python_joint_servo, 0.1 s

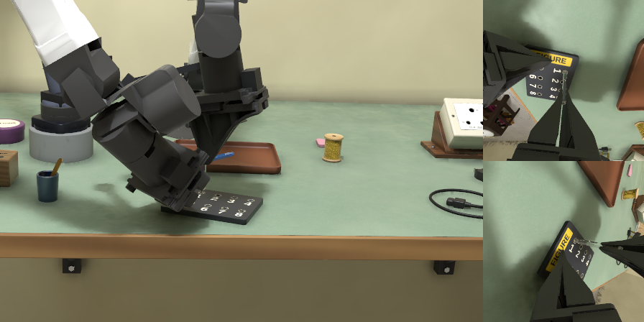R joints 26 5 143 -2 56 52, 283 -50 797, 17 71 -68, 18 66 73, 0. L joints 52 25 86 64 102 70, 292 -8 843, 21 6 -98, -31 95 -1, 4. Camera 922 -869 1175, -53 80 -30, 82 57 6
right.servo_j([0.462, 0.080, 2.499, -0.042, 0.974, 0.908])
right.gripper.move(0.000)
left.servo_j([0.909, 0.432, 1.507, 1.122, 1.775, 1.218])
left.gripper.move(0.004)

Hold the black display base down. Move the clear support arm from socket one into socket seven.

left.servo_j([0.909, 0.380, 1.472, 1.116, 1.775, 1.218])
left.gripper.move(0.000)
